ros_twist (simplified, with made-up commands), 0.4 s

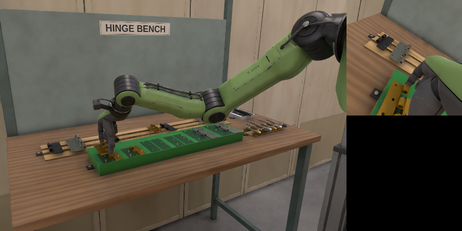R 510 -548 85, 9 -2 -100, -5 -100 1, 45, tips 14 6 124, 15 89 126, 6 44 63, -10 42 56. Base. Camera 796 228 431, -55 -78 -29, -82 57 2

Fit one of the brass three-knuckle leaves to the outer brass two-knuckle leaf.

twist: {linear: {x: -0.003, y: -0.001, z: -0.006}, angular: {x: 0.00, y: 0.00, z: -0.01}}
gripper: {position: 0.030}
thumb: {thumb_x: 0.000, thumb_y: 0.000, thumb_z: 0.000}
index: {index_x: 0.000, index_y: 0.000, index_z: 0.000}
middle: {middle_x: 0.000, middle_y: 0.000, middle_z: 0.000}
ring: {ring_x: 0.000, ring_y: 0.000, ring_z: 0.000}
cmd_vel: {linear: {x: 0.000, y: 0.000}, angular: {z: 0.000}}
